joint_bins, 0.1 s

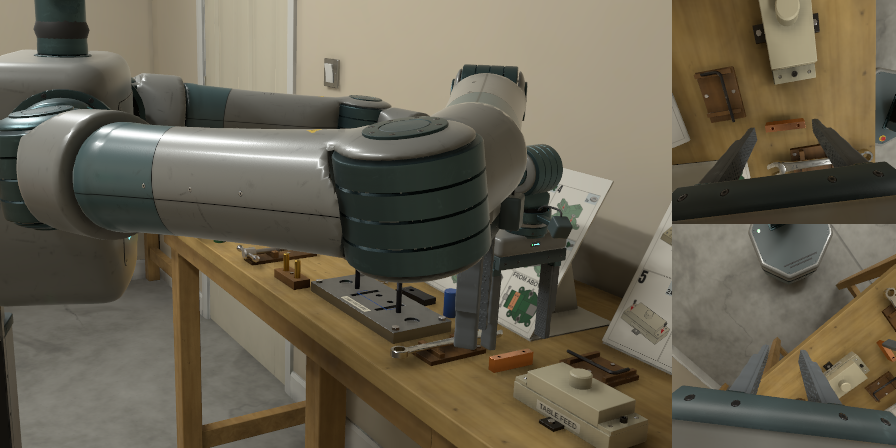R joints 97 51 -87 118 -82 95 -82, 525 -258 187, 0 0 -100, 50 87 0, 52. L joints 85 11 -91 71 -94 87 -12, 698 17 56, 0 0 -100, -95 -32 0, 95. Torso joints 709. Base. Camera 223 -1084 535, 16 95 -26, 99 -16 2

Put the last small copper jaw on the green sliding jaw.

128 128 128 128 128 128 128 103 128 128 128 127 129 128 126 190 128 128 128 128
